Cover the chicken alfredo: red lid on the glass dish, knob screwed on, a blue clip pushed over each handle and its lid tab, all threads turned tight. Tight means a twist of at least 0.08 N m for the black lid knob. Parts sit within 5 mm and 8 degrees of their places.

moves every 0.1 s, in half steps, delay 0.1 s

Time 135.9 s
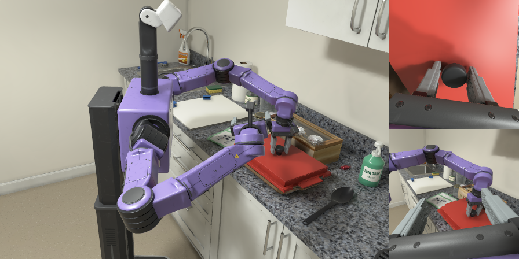C526 R549622520519507598594471484094e468642427 L592685574500600500401500484047e536618635

L500500500500360500500
L498500500500360500500e502514506
L498500500500360500500
L498500500500360500500
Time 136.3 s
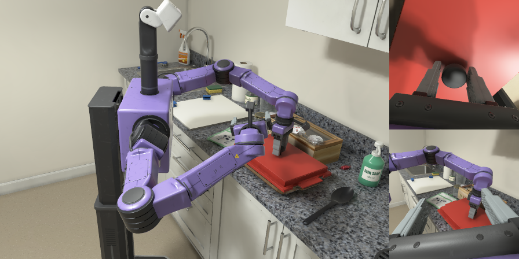C526 R549622520519507598594471484094e468642427 L592685574500600500444500417047e536619636

L500500500500360500500
L500500500500360500500
L500500500500360500500
L500500502500360500500
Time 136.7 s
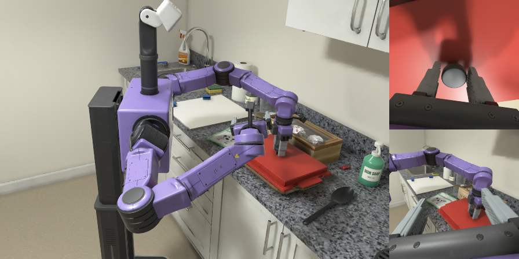C526 R549622520519507598594471484094e468642427 L592685574500600500521500402047e537621637

L500500500500360500500
L500500502500360502500
L500500500500360502500
L500500500500360502500
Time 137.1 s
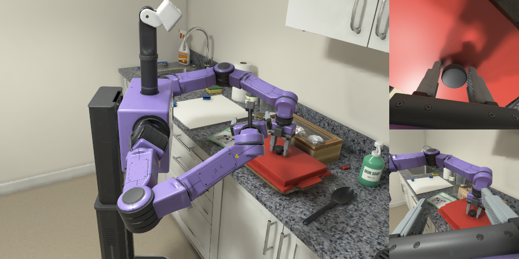C526 R549622520519507598594471484094e468642427 L592685574500600500590500457047e537623637

L500500500502360500500
L500500500502360500500
L500500500502384500500
L500500500500428500500
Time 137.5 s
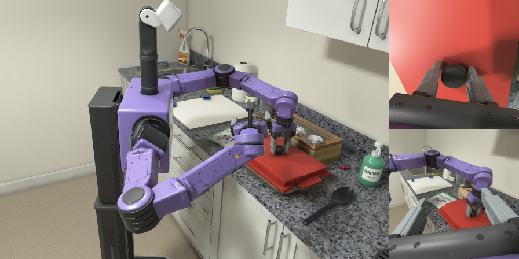C526 R549622520519507598594471484094e468642427 L592685574500600500596500526047e537625637

hold
hold
L498500500500500500460
L498500500500500500460
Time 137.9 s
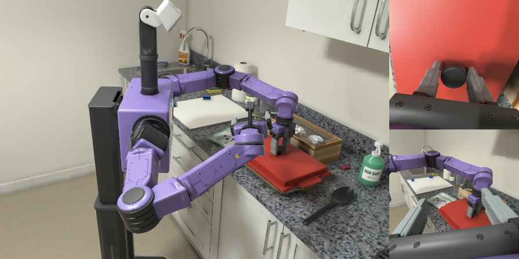C526 R549622520519507598594471484094e468642427 L592685574500600500588500547047e537625637

L500498500500500500460
L500498500500500500490
L500500500500524500490
L500500500500568500490
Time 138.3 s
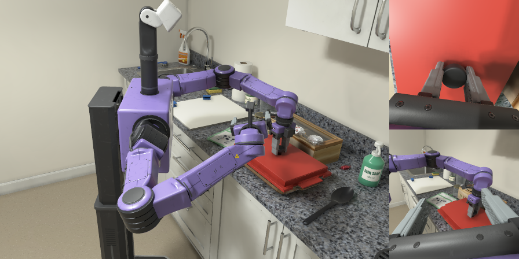C526 R549622520519507598594471484094e468642427 L592685574500600500589500546038e537625637

L500500500500608500500
L500500500500630500500
L500500500500638500500
L500500500500640500500
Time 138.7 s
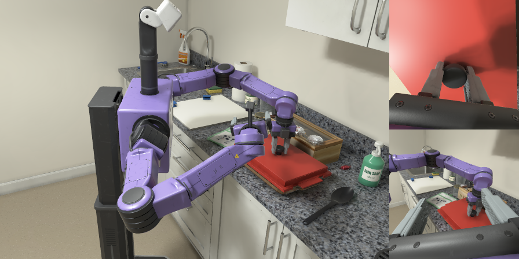C526 R549622520519507598594471484094e468642427 L592685574500600500599500489038e537624637

L500500500500640500500
L498500500500640500500
L498500500500640500500
L498500500500640500500
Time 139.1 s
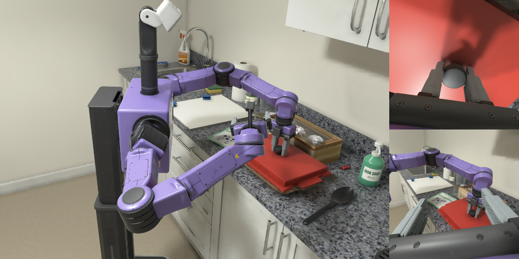C526 R549622520519507598594471484094e468642427 L592685574500600500560500420038e537622637

L500500500500640500500
L500500500500640500500
L500500500500640500500
L500500500500640500500
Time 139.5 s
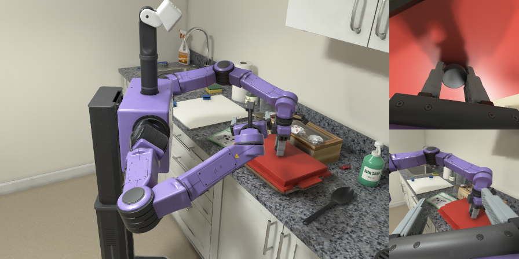C526 R549622520519507598594471484094e468642427 L592685574500600500484500401038e537620636

L500500500500640500500
L500500500500640500500
L500500500500640502500
L500500500500640500500
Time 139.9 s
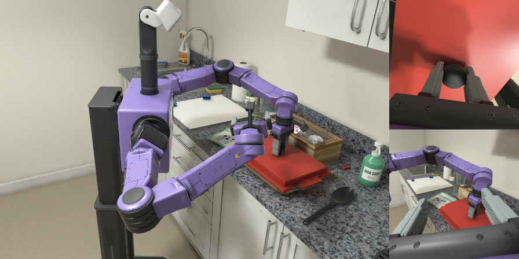C526 R549622520519507598594471484094e468642427 L592685574500600500412500453038e536619636

L500500502500640500500
L500500502500640500500
L500500502500640500500
L500500500500640500500
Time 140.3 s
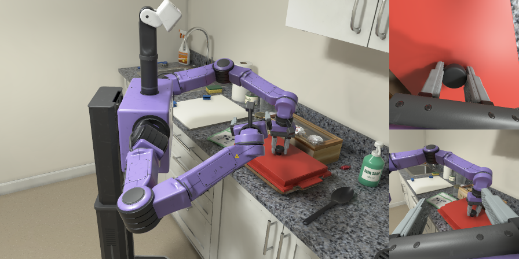C526 R549622520519507598594471484094e468642427 L592685574500600500402500522038e536618636

L500500500500640500500
L500500500500640500500
L500500500500616500500
L500500500500572500500
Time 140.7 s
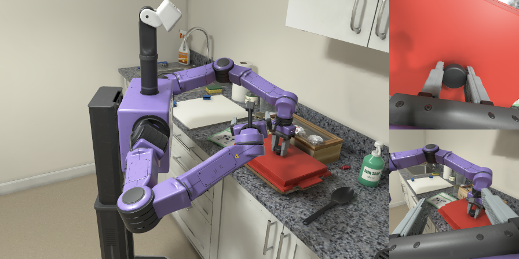C526 R549622520519507598594471484094e468642427 L592685574500600500448500586038e536617635

hold
hold
hold
hold
L500498500500500500510
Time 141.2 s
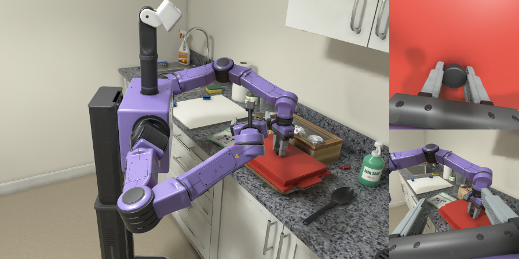C526 R549622520519507598594471484094e468642427 L592685574500600500468500595038e536617635

L500498500500500500509
hold
hold
L500500500500476500500
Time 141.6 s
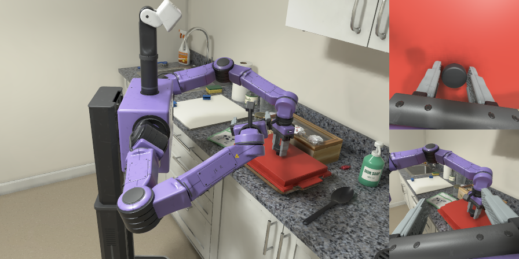C526 R549622520519507598594471484094e468642427 L592685574500600500468500595047e536617635

L500500500500434500500
L500500500500392500500
L500500502500370500500
L500500502500362500500
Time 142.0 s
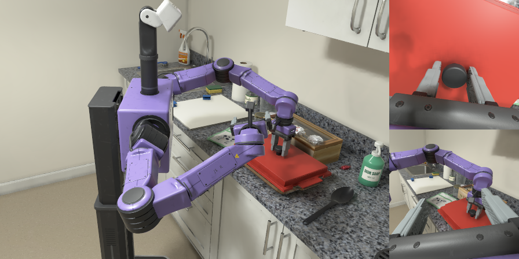C526 R549622520519507598594471484094e468642427 L592685574500600500434500575047e536617635

L498500502500360500500
L498500500500360500500
L500500500500360500500
L500500500500360500500
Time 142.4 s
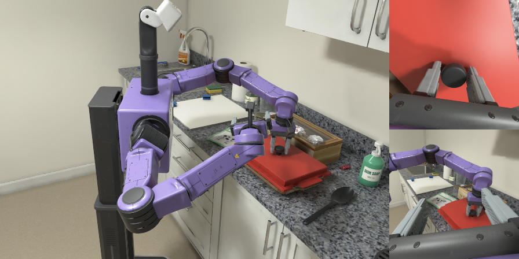C526 R549622520519507598594471484094e468642427 L592685574500600500400500504047e536618636

L500500500500360500500
L500500500500360500500
L500500500500360500500
L500500500500360500500
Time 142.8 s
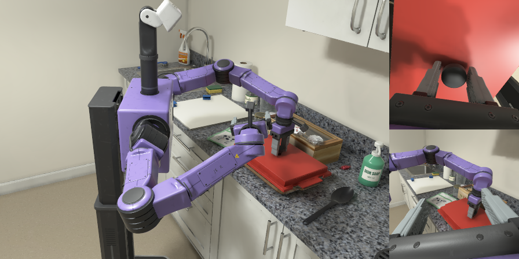C526 R549622520519507598594471484094e468642427 L592685574500600500428500430047e536619636

L500500500500360500500e504516504
L500500500500360500500
L500500500500360500500
L500500500500360500500
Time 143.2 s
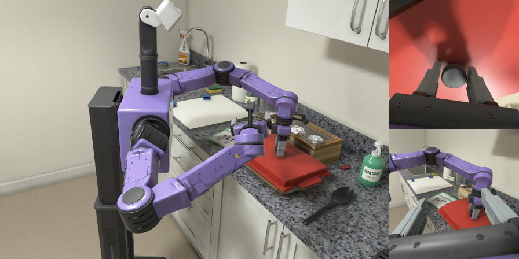C526 R549622520519507598594471484094e468642427 L592685574500600500511500401047e537621637

L498500500500360500500
L500500500500360500500
L500500500500360502500
L500500502500360502500
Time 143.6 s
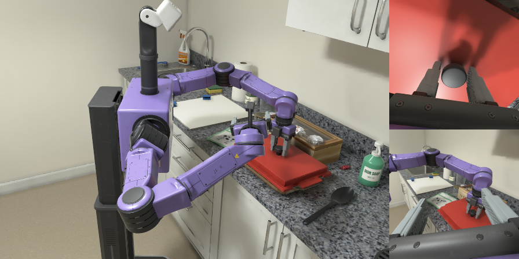C526 R549622520519507598594471484094e468642427 L592685574500600500580500440047e537623637

L500500502500360500500
L500500500502360500500
L498500500502360500500
L498500500500384500500
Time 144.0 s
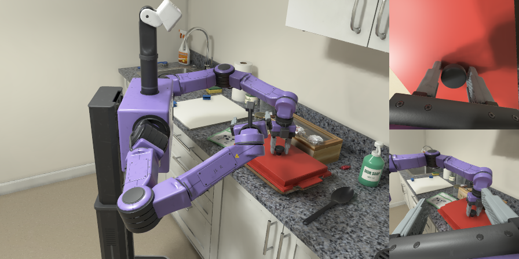C526 R549622520519507598594471484094e468642427 L592685574500600500599500517047e537625637

L500500500500428500500
hold
hold
L500500500500500500460
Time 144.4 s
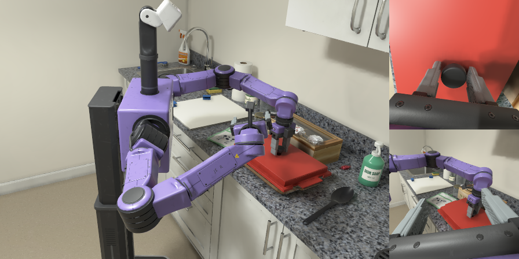C526 R549622520519507598594471484094e468642427 L592685574500600500588500547047e537626638

L498500500500500500460
L498500500500500500461
hold
L500500500500524500500
L500500500500566500500
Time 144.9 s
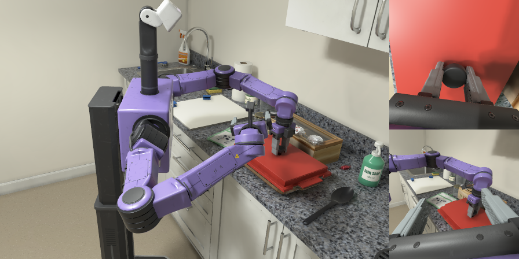C526 R549622520519507598594471484094e468642427 L592685574500600500588500547038e537626638

L500500500500606500500
L500500500500628500500
L500500500500636500500
L500500500500638500500
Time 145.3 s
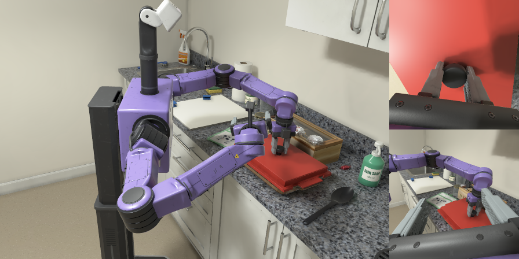C526 R549622520519507598594471484094e468642427 L592685574500600500600500500038e537624637

L500500500500638500500
L500500500500638500500
L500500500500638500500
L500500500500638500500
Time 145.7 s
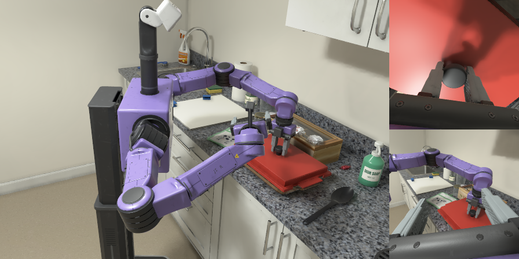C526 R549622520519507598594471484094e468642427 L592685574500600500570500428038e537622637

L500500500500638500500
L500500500500636500500
L500500500500636500500
L500500500500638500500
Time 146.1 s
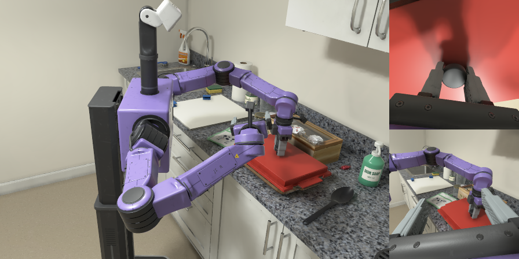C526 R549622520519507598594471484094e468642427 L592685574500600500497500400038e537621636

L500500500500638500500
L500500500500638500500
L500500500500638500500
L500500500500638500500
